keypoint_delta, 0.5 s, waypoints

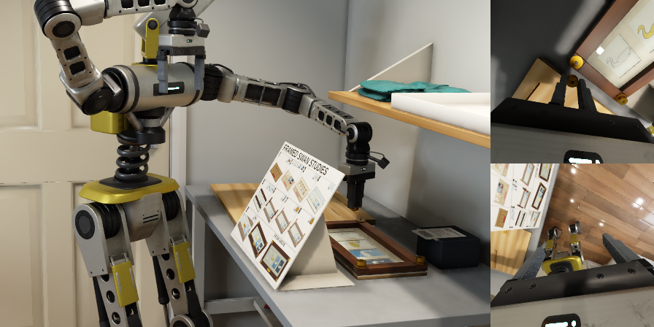R -146 166 1697, 0 100 0, -62 0 -79, 110. L 333 526 2025, 0 100 0, -77 0 -64, 21. Base. Camera 600, 1 20 98, 100 -3 0

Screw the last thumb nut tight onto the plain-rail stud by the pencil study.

R500500501 L501502495508500504494500493 B500500500
